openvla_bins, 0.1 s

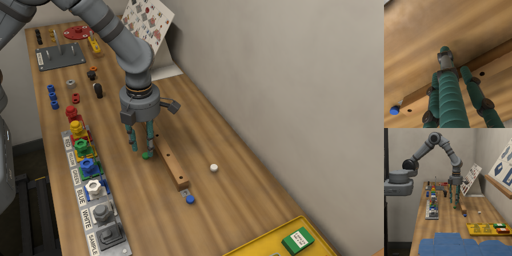R -140 54 833, -4 73 68, -61 -56 56, 43. Base. Camera 672, 4 -73 -69

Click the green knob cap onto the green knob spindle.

128 131 131 128 128 128 86 128 128 128
